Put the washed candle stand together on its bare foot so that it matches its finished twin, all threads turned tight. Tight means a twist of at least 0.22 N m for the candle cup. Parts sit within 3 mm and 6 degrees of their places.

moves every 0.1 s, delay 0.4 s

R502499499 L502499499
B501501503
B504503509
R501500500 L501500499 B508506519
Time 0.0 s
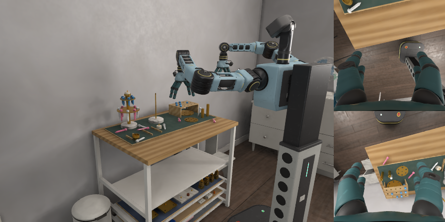C516 R599561671500600500414500449112t519434631i519566631m481566631r481434631e674511657 L522572585501600500586500551112t519566631i519434631m481434631r481566631e541541515

B512509529
B516512540
B519515548
B522518557
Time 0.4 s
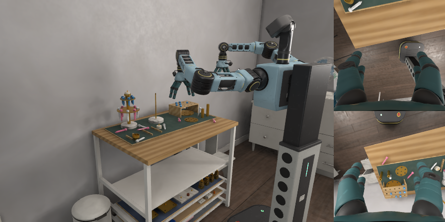C516 R595561670500600500415500447112t519434631i519566631m481566631r481434631e670511658 L521571582500600500584500553112t519566631i519434631m481434631r481566631e540542513

B525521564
B527523571
B529525576
B531527580
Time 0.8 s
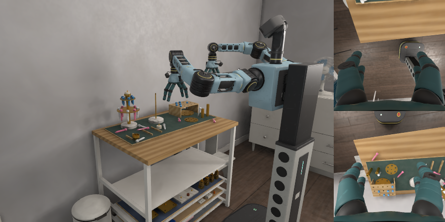C516 R572562664500600500423500436112t519434631i519566631m481566631r481434631e648511661 L510572566501600500577500564112t519566631i519434631m481434631r481566631e539542500

B533528583
B533529586
B533529587
B533529586
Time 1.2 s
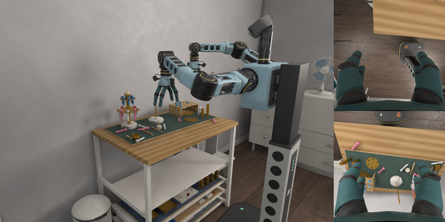C516 R537562646500600500438500421112t519434631i519566631m481566631r481434631e612511660 L497571538501600500562500579112t519566631i519434631m481434631r481566631e539542480

B532528584
B531527581
B530525577
B528523572
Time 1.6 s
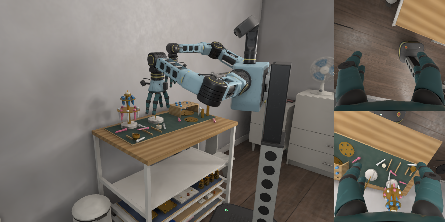C516 R498562614500600500462500407112t519434631i519566631m481566631r481434631e572511649 L489572499501600500538499593112t519566631i519434631m481434631r481566631e545541457

B525521566
B523519559
B520516551
B516513542
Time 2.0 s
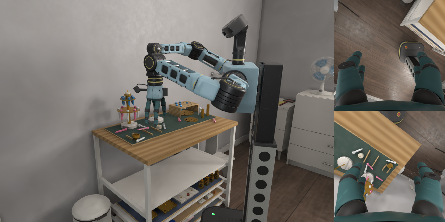C516 R478562585500600500481500402112t519434631i519566631m481566631r481434631e539511632 L491572471501600500519499598112t519566631i519434631m481434631r481566631e555541438

B513510532
B509507522
B505504512
hold
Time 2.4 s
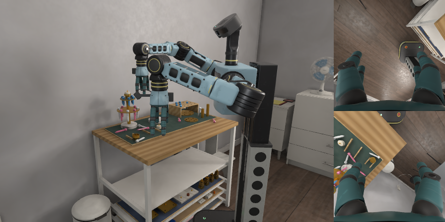C516 R465562559500600500497500400112t519434631i519566631m481566631r481434631e520511616 L496572448501600501503499600112t519566631i519434631m481434631r481566631e565541427

hold
hold
hold
hold
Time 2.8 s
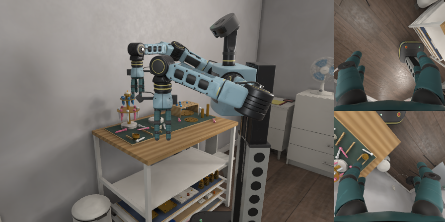C516 R463562553500600500500500400112t519434631i519566631m481566631r481434631e514511611 L498572443501600501500499600112t519566631i519434631m481434631r481566631e568541424

hold
R502500499498499500500
R504501493494498499500
R506503483487495497500e498504503
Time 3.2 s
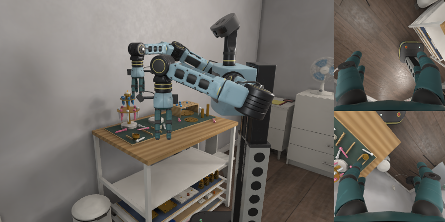C516 R463562554500600500500500400112t519434631i519566631m481566631r481434631e514511611 L498572444501600500500500600112t519566631i519434631m481434631r481566631e567542424

R509504470478493496500e496506506
R511503457469491495500e496508510
R513496446460491494500e495512515
R512485439452493494500e494515517
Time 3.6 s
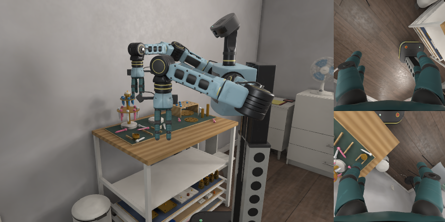C516 R464562551501600495502495400112t519434631i519566631m481566631r481434631e514511612 L498572444500600500500500600112t519566631i519434631m481434631r481566631e567542424

R509472436444497495500e494517522
R500456439439504496500e495520526
R486443449436514497500e495522529
R468434467436525497500e496525532
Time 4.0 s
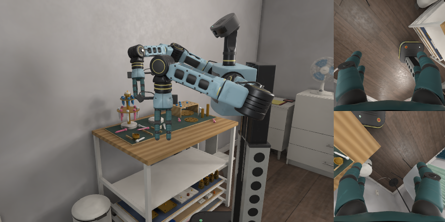C516 R467562535509591461510460409112t519434631i519566631m481566631r481434631e513514615 L498572444501600501500499600112t519566631i519434631m481434631r481566631e567541424

R447435490440537496500e498527534
R428447518447548492500e500529535
R416469546459557486500e502530536
R416497570472562479500e505531538
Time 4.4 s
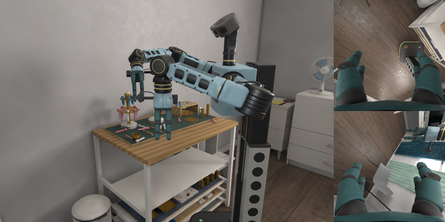C516 R465546516506549413501413451112t519434631i519566631m481566631r481434631e511519623 L498572444501600501500499600112t519566631i519434631m481434631r481566631e567541424

R431527587487561471500e509529540
R460555592500554462500e513527541
R492577593513543454500e517524541
R522587598521531449500e523523544
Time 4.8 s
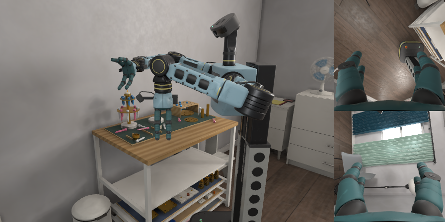C516 R440531524458505409479402505112t519434631i519566631m481566631r481434631e512527634 L498572444500600501500499600112t519566631i519434631m481434631r481566631e567541424

R541585615525522446500e532521549
R552573635524516446500e543522555
R561556647520510449500e552521555
R570539643515505453500e557518550
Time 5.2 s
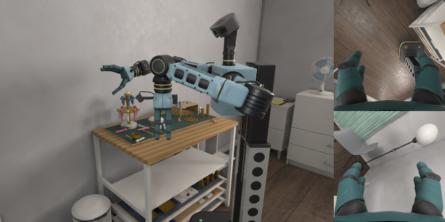C516 R430551553426534442447418520112t519434631i519566631m481566631r481434631e517535647 L498572444501600501500499600112t519566631i519434631m481434631r481566631e567541424

R578524628510499458500e557513542
R582512607506495463500e555508534
R581502586502492468500e550504526
R575496568500490474500
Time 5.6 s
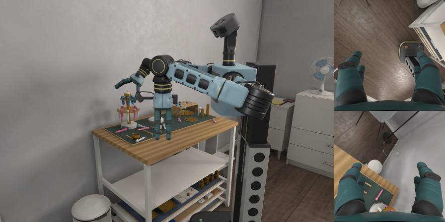C516 R450573601454582465411456516112t519434631i519566631m481566631r481434631e532542665 L498571444501600501500499600112t519566631i519434631m481434631r481566631e567541424

R564492552498490479500
R550491538498491484500
R535493524498494489500
R520496513
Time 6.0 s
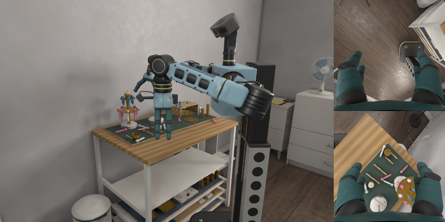C516 R474575628484592465401486507112t519434631i519566631m481566631r481434631e550544674 L498571444500600500500500600112t519566631i519434631m481434631r481566631e567542424

R510498506
hold
hold
hold
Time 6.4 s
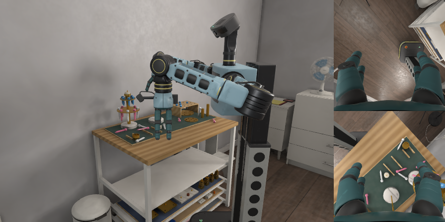C516 R485573636497593462400497501112t519434631i519566631m481566631r481434631e558543677 L498571444500600500500500600112t519566631i519434631m481434631r481566631e567542424

hold
hold
R502499500
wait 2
R507503503501496500500t500503500i500496500m500496500r500504500
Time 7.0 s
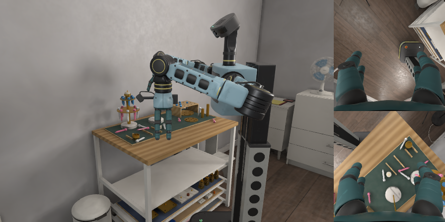C516 R486573636498593462400498501112t519434631i519566631m481566631r481434631e558543677 L498571444501600500500500600112t519566631i519434631m481434631r481566631e567542424

R512508508502492499500t500512500i500488500m500488500r500512500
R523518516504485499500t500512500i500488500m500488500r500512500
R533527524506478498500t500511500i500489500m500489500r500511500
R543535531508472498500t500511500i500489500m500489500r500511500
R550540536510467497500t500511500i500489500m500489500r500511500
R554542540510464495500t500511500i500489500m500489500r500511500
R556542542510463494500t500511500i500489500m500489500r500511500
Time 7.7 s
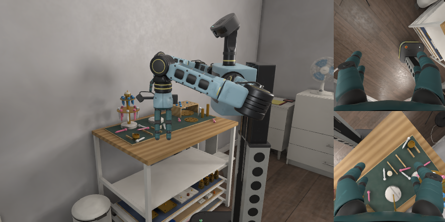C516 R491577640503594466401499488092t519446631i519554631m481554631r481446631e562543678 L498572444501600500500500600112t519566631i519434631m481434631r481566631e567542424

R557541543510462492500t500511500i500489500m500489500r500511500
R558539543510462491500t500511500i500489500m500489500r500511500
R558536545510461489500t500505500i500489500m500489500r500511500
R559534546509460487500t500505500i500495500m500495500r500505500
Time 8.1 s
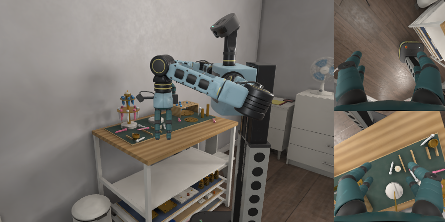C516 R505588650515596477409504458070t519458631i519544631m481544631r481456631e573543679 L498571444501600500500500600112t519566631i519434631m481434631r481566631e567542424

R559530547509459484500t500503500i500495500m500495500r500505500
R559527548509458482500t500507498i500493498m500493498r500507498
R557522548509459479500t500501499i500498499m500498499r500502499
R556519547509459477500t500501500i500499500m500499500r500501500
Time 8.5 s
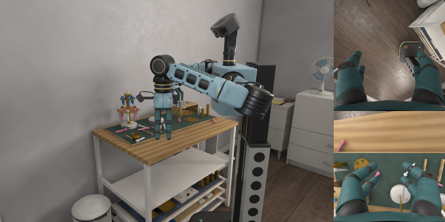C516 R525602666531595498438519424046t519469631i519531632m481531632r481469632e583540678 L498571444501600500500500600112t519566631i519434631m481434631r481566631e567542424

R554515546509460474500t500498501
R552512546508460473500e510487496
R550508545507461472500 Le500499500
R549506544507461471500
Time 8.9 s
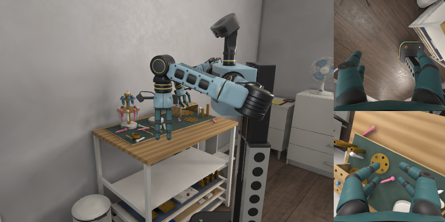C516 R541609679543588520475532409038t519473630i519527631m481527631r481473631e590535677 L498571444500600500500500600112t519566631i519434631m481434631r481566631e567542424

R548505543506462471500
R547503542506462470500
R546502542504462470500
R545501541503462470500
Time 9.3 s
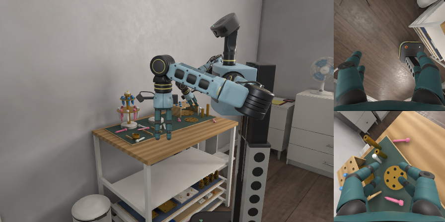C516 R559613696552569550531539413040t519472631i519528631m481528631r481472631e593531675 L498572444501600500500500600112t519566631i519434631m481434631r481566631e567542424

R543499539503464470500
R540499535502467472500
R532498528501473477500
R523499520500480483500
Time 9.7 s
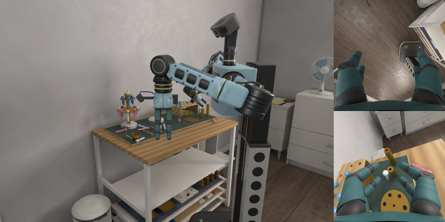C516 R571613708548552570568528432040t519472631i519528631m481528631r481472631e593524673 L498572444500600500500500600112t519566631i519434631m481434631r481566631e567542424

R513499511500488490500
hold
R503500502
hold
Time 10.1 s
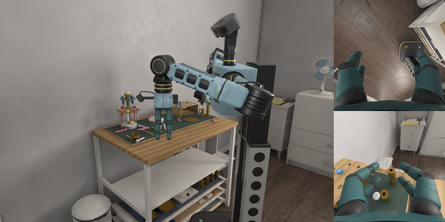C516 R583613719535539585592506460040t519472631i519528631m481528631r481472631e590520672 L498571444500600500500500600112t519566631i519434631m481434631r481566631e567542424

hold
hold
hold
hold
